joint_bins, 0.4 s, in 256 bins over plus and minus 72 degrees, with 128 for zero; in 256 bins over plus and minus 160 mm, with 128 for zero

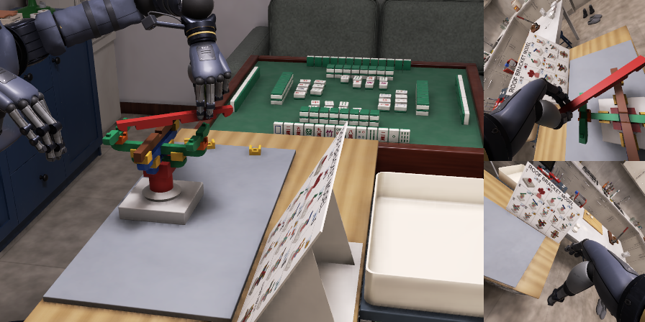R joints 93 78 -51 123 87 -98 43, 424 -334 329, 0 0 -100, 100 0 0, 96, tips 15 -12 123, 21 106 124, 4 106 125, -13 107 122, -28 104 102. L joints 107 35 -93 88 106 -64 -5, 572 76 251, -4 7 -100, -52 85 8, 11, tips 16 -33 124, 24 -59 125, 7 -59 126, -10 -42 56, -22 -42 51. Torso joints 609. Camera 1033 -1199 743, -26 87 -41, 96 28 -2

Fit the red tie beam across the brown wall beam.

128 128 128 128 128 128 128 255 128 128 128 128 128 128 128 128 128 128 128 128 128 128 128 121 133 136 133 143 120 90 0 128 128 128 128 128 128 128 128 128 128 128 128 128 128 128 128
